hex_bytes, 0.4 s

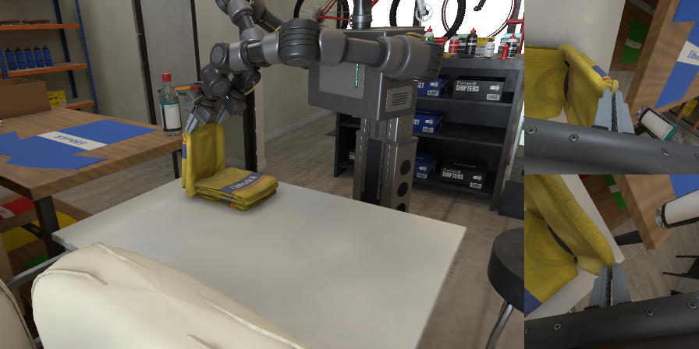R -159 318 1340, -50 80 34, -45 -58 68, 5. L -246 317 1218, -50 80 34, -65 -60 46, 4. Base. Camera 560, -1 37 93, 100 3 0

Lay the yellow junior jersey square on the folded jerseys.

78667E6FC8BC7C07FBFFF7F466C70689E7FC801FFF800800800
